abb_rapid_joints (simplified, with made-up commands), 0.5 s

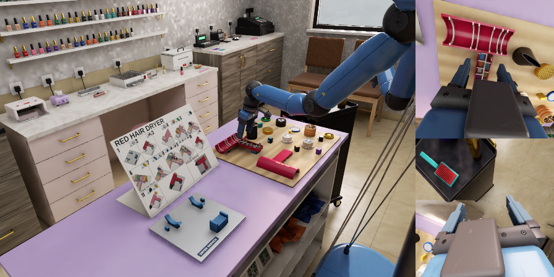R joints 58 2 118 0 -90 0, 321 -602 199, 27 -42 -86, -85 -53 0, 94. L joints -16 32 59 -3 -80 15, 651 69 92, 21 0 -98, -2 -100 0, 62. Torso joints 802. Base. Camera -43 1162 730, 57 -68 -46, -78 -63 -4
T_ROB_R: MoveAbsJ [58.2,2.0,118.1,0.2,-90.0,-0.1], v10, fine, tool0;
T_ROB_R: g_MoveTo 94.0;
T_ROB_L: MoveAbsJ [-15.5,32.5,58.8,-3.1,-79.7,14.6], v10, fine, tool0;
T_ROB_L: g_MoveTo 62.0;
Set_torso [802.3];
Set_base [0.0,0.0,0.0];

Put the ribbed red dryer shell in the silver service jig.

T_ROB_L: MoveAbsJ [-15.7,33.8,48.8,-3.2,-71.1,15.2], v100, fine, tool0;
Set_base [0.1,-0.1,0.0];
